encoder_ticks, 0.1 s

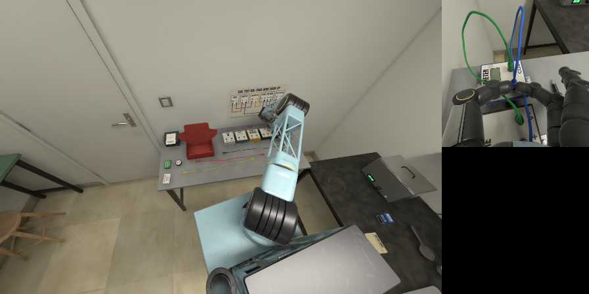R joints 44 80 20 62 93 -64 43, 668 -645 65, -28 -70 -66, -92 38 -1, 3, tips 0 -17 159, 30 95 176, 0 10 161, -30 98 175. Torso joints 683. Camera 10 178 1026, 56 -20 -80, -34 -94 0
2543,2963,2272,2756,3110,1324,2532,3,0,-17,159,30,95,176,0,10,161,-30,98,175,683

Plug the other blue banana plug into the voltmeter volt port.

2542,2969,2272,2752,3110,1325,2532,0,0,2,147,30,95,176,0,-18,141,-30,98,175,683
